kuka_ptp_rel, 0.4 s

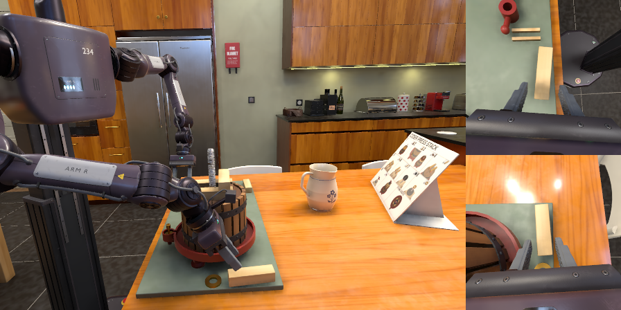R joints 40 17 -56 62 -34 -35 -125, 626 -31 865, 45 28 -85, 52 -85 0, 40. L joints 53 101 -121 115 -14 8 -160, 190 361 866, 15 -42 -90, -94 -34 0, 54. Torso joints 865. Base. Camera 854 -511 1265, -41 88 -25, 91 41 -3

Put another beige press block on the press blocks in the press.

R: PTP_REL {A1 0.04, A2 -0.03, A3 0.00, A4 -0.11, A5 -0.02, A6 0.04, A7 -0.02}
L: PTP_REL {A1 -0.45, A2 -2.30, A3 -1.00, A4 -1.49, A5 1.91, A6 -0.27, A7 0.67}
